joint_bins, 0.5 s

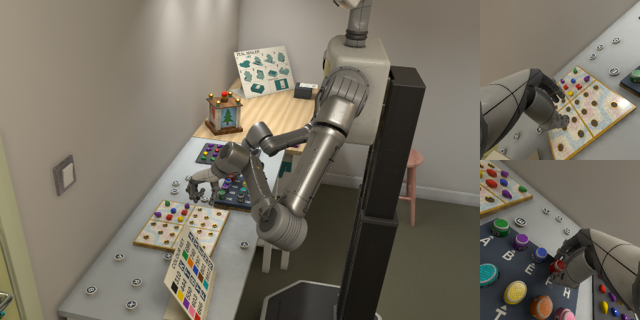R joints -2 30 -45 115 -10 -68 55, 457 -186 47, 0 0 -100, 100 0 0, 25, tips 15 30 134, 26 71 135, 6 71 135, -11 46 60. L joints 17 43 -57 127 4 -76 62, 485 157 141, 1 -1 -100, -98 18 -1, 37, tips 14 -24 134, 26 -78 135, 7 -78 135, -11 -44 71. Torso joints 877. Base. Camera 159 1407 990, 14 -87 -47, -98 -19 4

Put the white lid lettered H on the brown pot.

128 128 128 128 128 128 128 94 127 123 129 128 133 128 128 134 128 128 128 133 128 128 128 128 128 128 128 92 128 128 128 128 128 128 128 128 128 128 128 128 128 128 128 128
